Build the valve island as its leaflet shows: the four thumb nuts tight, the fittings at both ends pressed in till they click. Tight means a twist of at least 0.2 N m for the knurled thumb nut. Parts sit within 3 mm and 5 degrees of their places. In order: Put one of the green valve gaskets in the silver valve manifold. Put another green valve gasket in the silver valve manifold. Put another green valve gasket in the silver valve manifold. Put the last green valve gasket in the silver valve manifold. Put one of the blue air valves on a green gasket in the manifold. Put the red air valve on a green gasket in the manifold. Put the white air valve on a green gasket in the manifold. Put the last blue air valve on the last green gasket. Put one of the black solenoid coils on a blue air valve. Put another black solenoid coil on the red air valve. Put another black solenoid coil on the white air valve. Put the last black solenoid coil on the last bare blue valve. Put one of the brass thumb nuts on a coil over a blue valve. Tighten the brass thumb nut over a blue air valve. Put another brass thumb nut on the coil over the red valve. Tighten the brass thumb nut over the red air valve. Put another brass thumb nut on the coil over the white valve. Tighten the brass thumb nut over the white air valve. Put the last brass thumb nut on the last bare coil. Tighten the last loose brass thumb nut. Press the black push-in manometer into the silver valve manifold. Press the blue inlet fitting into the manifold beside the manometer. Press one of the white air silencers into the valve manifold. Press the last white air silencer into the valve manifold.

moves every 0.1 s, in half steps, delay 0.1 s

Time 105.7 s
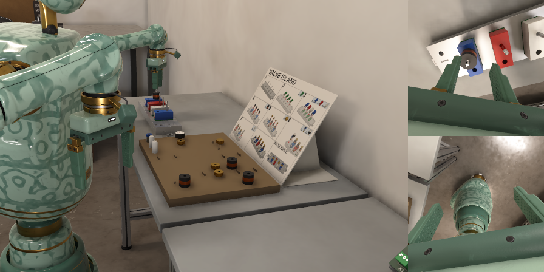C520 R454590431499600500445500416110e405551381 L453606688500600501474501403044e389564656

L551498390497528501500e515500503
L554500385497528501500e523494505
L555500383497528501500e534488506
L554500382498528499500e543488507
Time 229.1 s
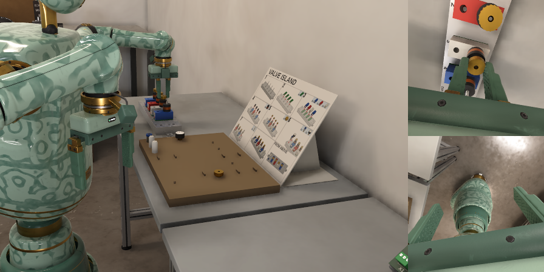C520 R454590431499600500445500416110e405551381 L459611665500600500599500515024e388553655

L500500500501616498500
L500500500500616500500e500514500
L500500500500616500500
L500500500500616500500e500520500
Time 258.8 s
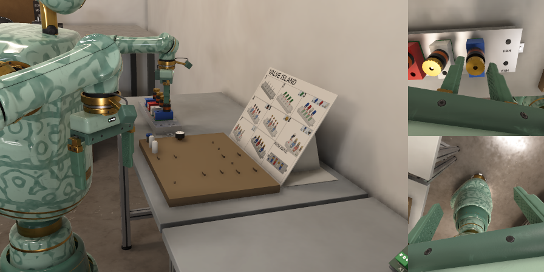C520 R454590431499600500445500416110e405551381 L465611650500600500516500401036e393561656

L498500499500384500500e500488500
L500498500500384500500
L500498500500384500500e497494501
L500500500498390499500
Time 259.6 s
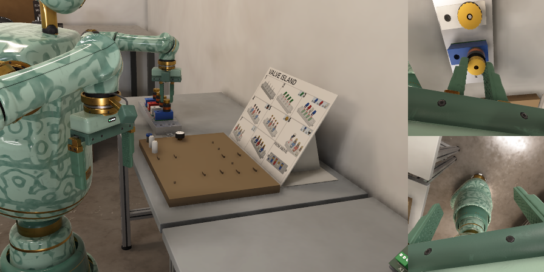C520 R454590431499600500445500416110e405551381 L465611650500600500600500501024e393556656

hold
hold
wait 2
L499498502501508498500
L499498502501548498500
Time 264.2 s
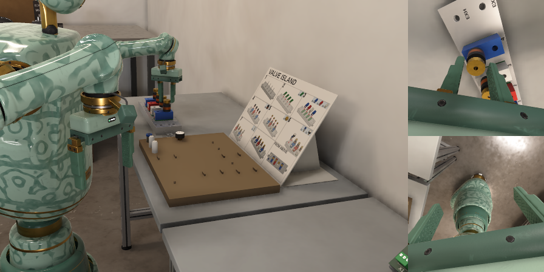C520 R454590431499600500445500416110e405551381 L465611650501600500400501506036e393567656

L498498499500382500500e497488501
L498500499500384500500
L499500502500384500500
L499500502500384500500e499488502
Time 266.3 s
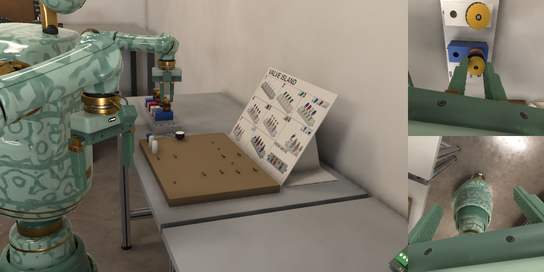C520 R454590431499600500445500416110e405551381 L465611650501600501599499514024e392556656

L498500499500592500500e500512500
L500500500500606500500
L500500500500608500500e504514501
L500500500500608500500
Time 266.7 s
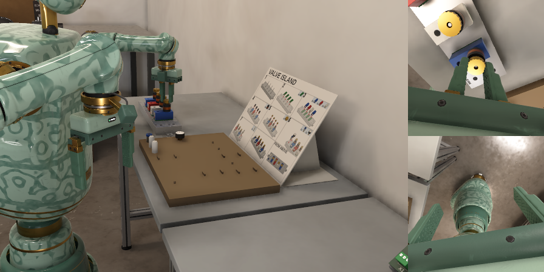C520 R454590431499600500445500416110e405551381 L465611650501600500587499451024e392558656

L500500500500608500500
L498500499502608501500e500514500
L498500499502606501500
L500500500500608500500
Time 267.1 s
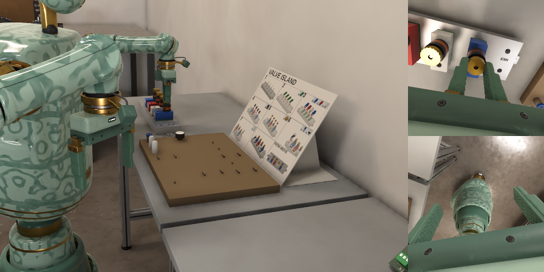C520 R454590431499600500445500416110e405551381 L465611650501600500513500401024e392561656

L500500500500608500500e502512501
L500500500502608501500
L498500499502608501500e502512501
L498500499500608500500
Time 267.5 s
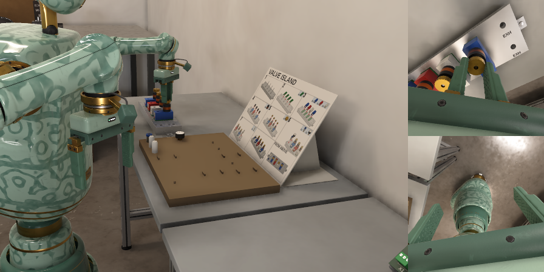C520 R454590431499600500445500416110e405551381 L465611650501600500444500417024e392563656

Re500498500 L498500499500608500500e501516498
L498500499500608500500
L498498499500608500500e504516498
L498500499500608500500
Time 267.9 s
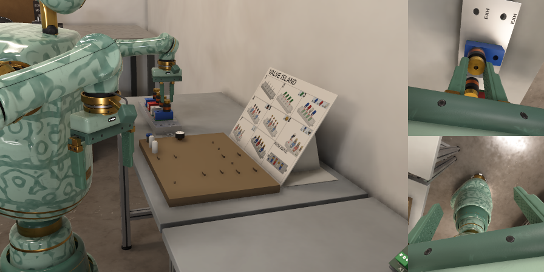C520 R454590431499600500445500416110e405551381 L465611650501600500400501495024e393566656

L498500499500608500500
L498500499500608500500e501514498
L498500499500608500500
L498500499500606500500e507520497
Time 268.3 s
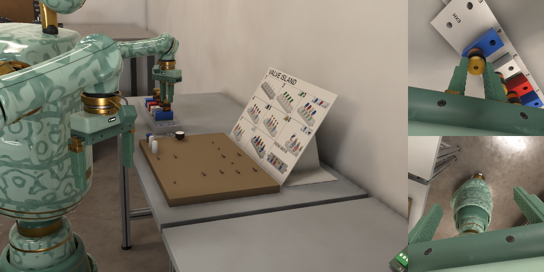C520 R454590431499600500445500416110e405551381 L465612650501600499429501570024e393569656

L498500499500606500500
L498498499500608500500e504516498
L498500499500608500500
L498500499500606500500e505522496
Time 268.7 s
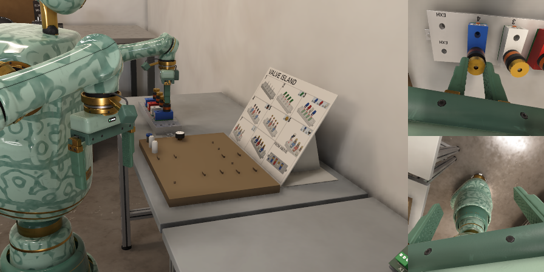C520 R454590431499600500445500416110e405551381 L465612650501600499503501600024e394573655

L498500499500602500500
L498500499500578500500
L498500499500548500512e502514497
L498500499500522500500
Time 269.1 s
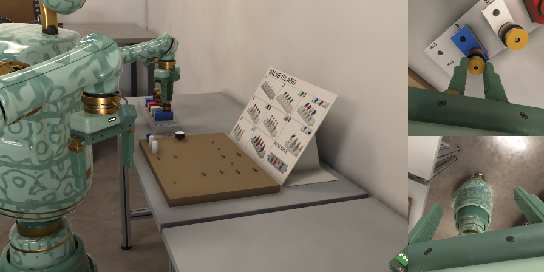C520 R454590431499600500445500416110e405551381 L465612649500600499558500581033e395577655

hold
L499498502500500500500
L500498500500492500500
L500500500500450500500
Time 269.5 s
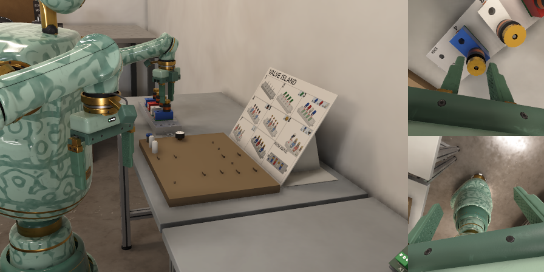C520 R454590431499600500445500416110e405551381 L464612649500600499559500581036e395577654

L500500500500406500500e495482504
L500498500500388500500
L500498500500384500500e495478504
L500498500500384500500
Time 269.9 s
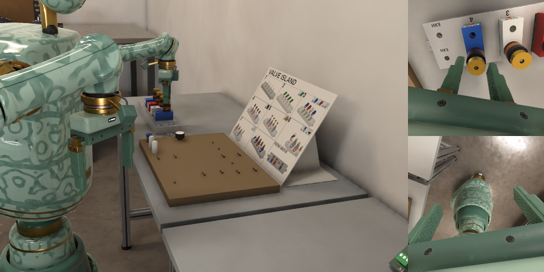C520 R454590431499600500445500416110e405551381 L465612650500600499483501599036e394572655

L500498500501384498500e499486502
L498500499500384500500
L498500499500384500500e494488501
L499500502500384500500
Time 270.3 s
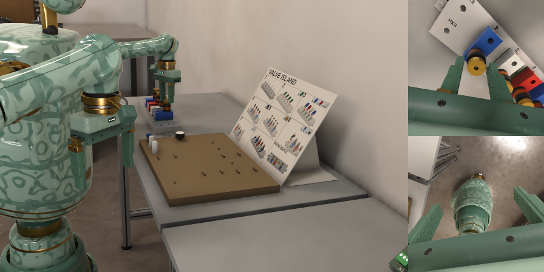C520 R454590431499600500445500416110e405551381 L465612649501600500413501549036e393569656

L499498502500382500500
L498500499500384500500e499486502
L501500498500384500500
L500498500500384500500e500490500
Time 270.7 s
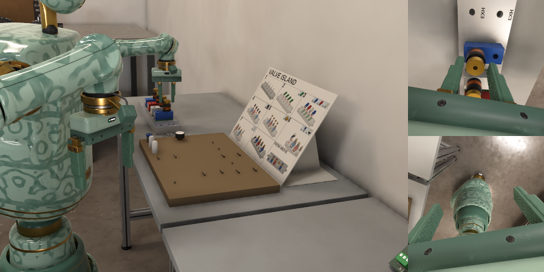C520 R454590431499600500445500416110e405551381 L464612650501600500404501473036e393566656

L500498500500384500500
L500500500500384500500
L499500502500382500500e497488501
L499498502498384499500
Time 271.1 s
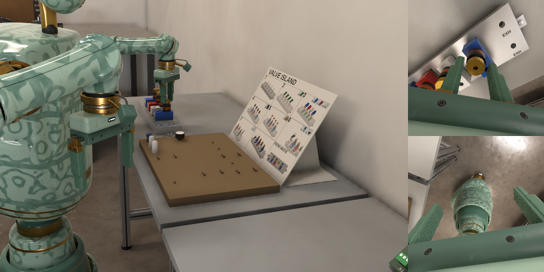C520 R454590431499600500445500416110e405551381 L465612650501600500471501404036e393562656

L498498499498384499500e500494500
L498500499500384500500
L500500500500384500500
L500500500500384500500e497488501
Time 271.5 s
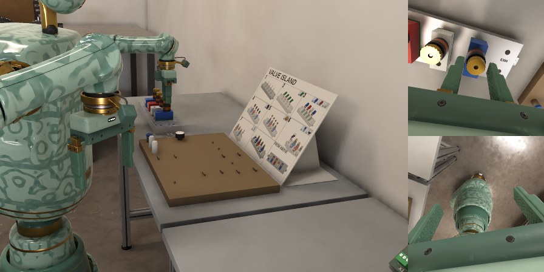C520 R454590431499600500445500416110e405551381 L465611650501600500556500417036e392559656

L500498500500384500500
L498498499498382499500e503492499
L498500499498388499500
L500500500500418500500
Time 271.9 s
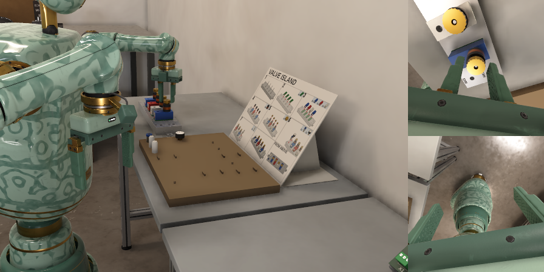C520 R454590431499600500445500416110e405551381 L465611650501600500598499481036e392558656

L500498500500452500464
L500498500500478500500
hold
hold
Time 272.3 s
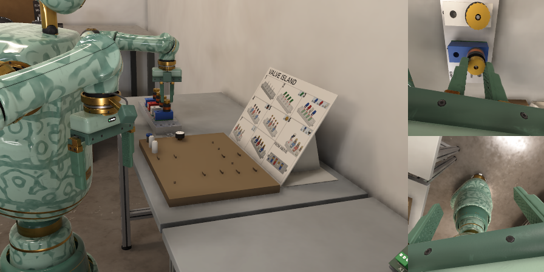C520 R454590431499600500445500416110e405551381 L465611650500600500599500513024e393556656

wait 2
L500500500500550500500e497510501
L500500500500598500500
L500500500500614500500e497514501
L500500500500616500500
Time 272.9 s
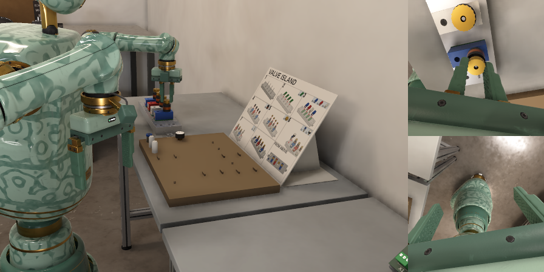C520 R454590431499600500445500416110e405551381 L465611650500600500594500467024e393558656

L500500500500618500500
L500500500500616500500e497514501
L500500500500616500500
L500500500500616500500e497514501
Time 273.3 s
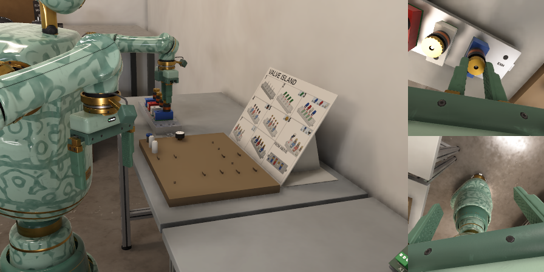C520 R454590431499600500445500416110e405551381 L465611650501600500533500406024e392560656

L500500500500616500500
L500500500500616500500e502514501
L500500500500618500500
L500500500500618500500e500514500
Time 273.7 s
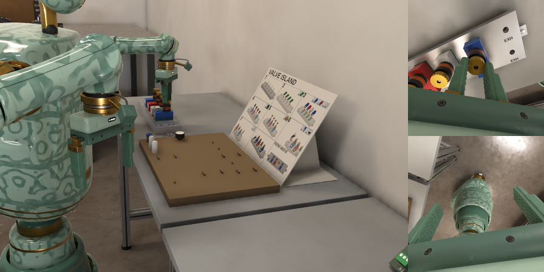C520 R454590431499600500445500416110e405551381 L464612650501600500457500409024e392563656

L498500499500616500500
Re500500500 L499500497500616500500e501516498
L499500497500618500500
L498500499500616500500e504516498
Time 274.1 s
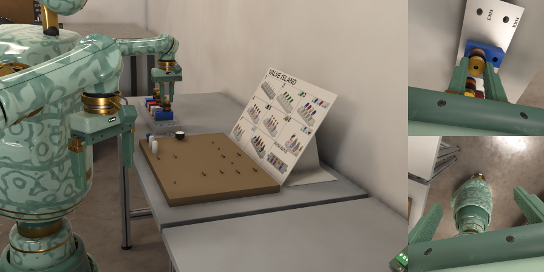C520 R454590431499600500445500416110e405551381 L465612650501600500401501488024e393566656

L498500499500616500500
L498500499500616500500e504516498
L498500499500616500500
L498500499500616500500e499520497
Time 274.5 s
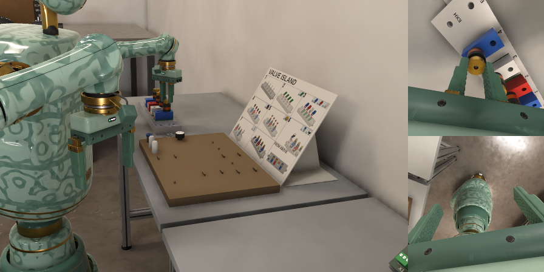C520 R454590431499600500445500416110e405551381 L465612650501600499428501569024e393569656

L498500499500618500500
L498500499500618500500e505524496
L498500499500616500500
L498500499500610500500e502520497
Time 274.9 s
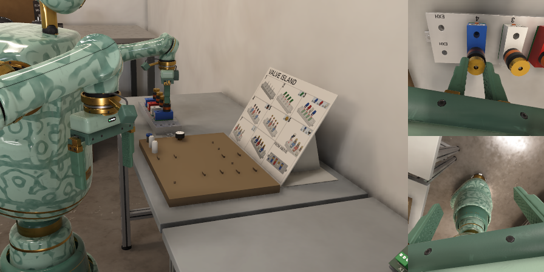C520 R454590431499600500445500416110e405551381 L465612650500600499498501600024e394573655

L498500499500582500500
L498500499500550500512
L498500499500524500500
hold
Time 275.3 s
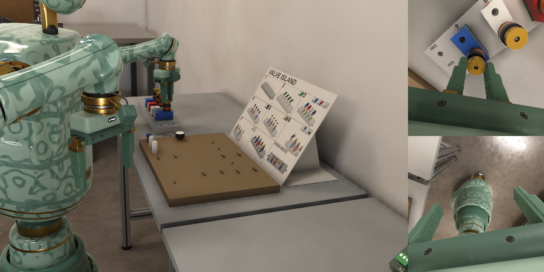C520 R454590431499600500445500416110e405551381 L464612649500600499559500581036e395576655

hold
L499498502500492500500
L499498502500454500500e497498501
L500500500500412500500
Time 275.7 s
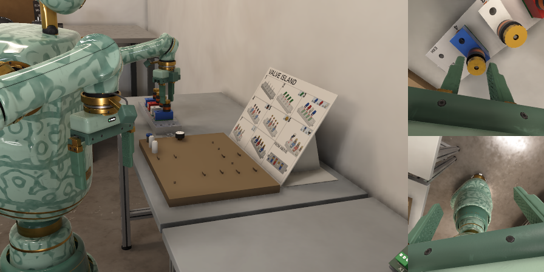C520 R454590431499600500445500416110e405551381 L464612650500600499554500584036e395575655

L500500500500394500500e493484503
L500498500501392498500
L500498500501392498500e496484502
L498500499500392500500
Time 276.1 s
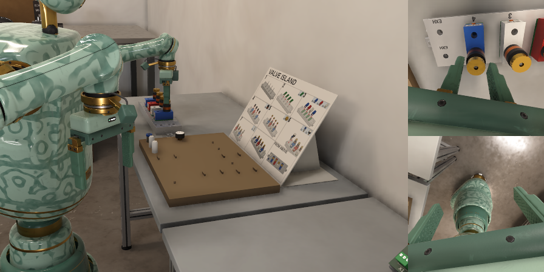C520 R454590431499600500445500416110e405551381 L465612650501600500488500599036e394572655

L500500500500392500500
L500500500500392500500e499486502
L498498499500392500500
L498498499500392500500e499486502
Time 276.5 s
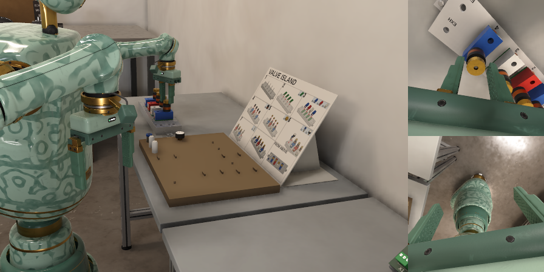C520 R454590431499600500445500416110e405551381 L465612650501600500413501549036e393568656

L500500500500392500500
L500500500498392499500e497490501
L500500500498392499500
L499498502500390500500e499488502
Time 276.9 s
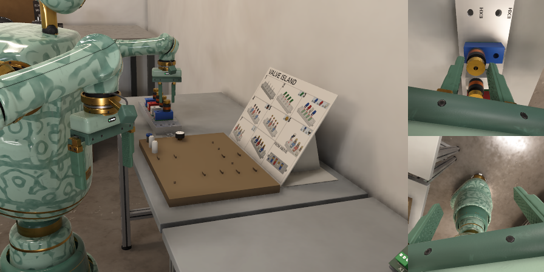C520 R454590431499600500445500416110e405551381 L465612650501600500405501469036e392565656

L500498500500392500500
L500500500500392500500e500490500
L498500499500392500500
L498498499500392500500
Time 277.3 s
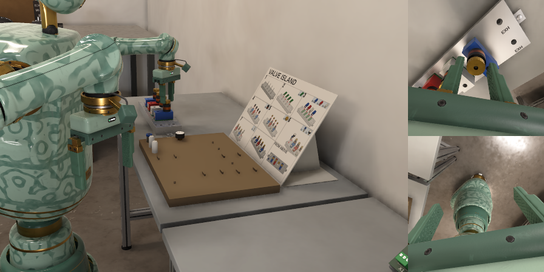C520 R454590431499600500445500416110e405551381 L465612650501600500459501409036e392562656

L500498500500392500500e502490501
L500500500498392499500
L500500500498392499500
L497500501500396500500e500492500
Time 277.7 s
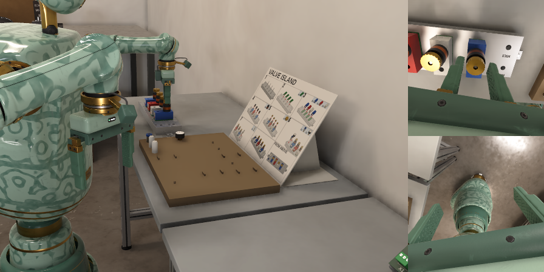C520 R454590431499600500445500416110e405551381 L465612650501600500530500405036e392560656

L498498499500422500500
L500498500498452499464
L500500500500478500500
L500500500500494500500
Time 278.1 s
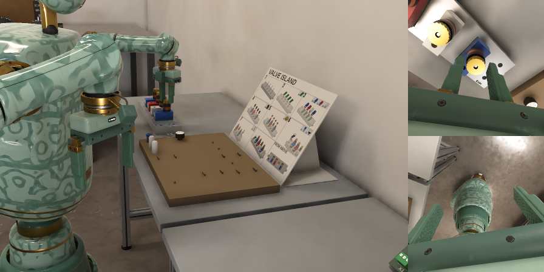C520 R454590431499600500445500416110e405551381 L465612650501600500580499440024e392558656

hold
hold
hold
L500500500500546500500
L500500500500592500500e497512501
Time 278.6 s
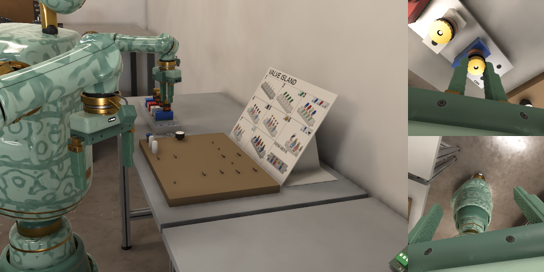C520 R454590431499600500445500416110e405551381 L465612650501600500577499437024e392558656

L500500500500606500500
L500500500500606500500e497514501
L500500500500606500500
L500500500500606500500
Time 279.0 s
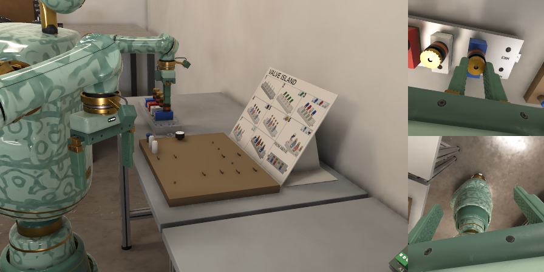C520 R454590431499600500445500416110e405551381 L465612650501600500508500400024e392561656

L498500499500608500500e502514501
L498500499500608500500
L498500499500608500500e502512501
L498500499500606500500
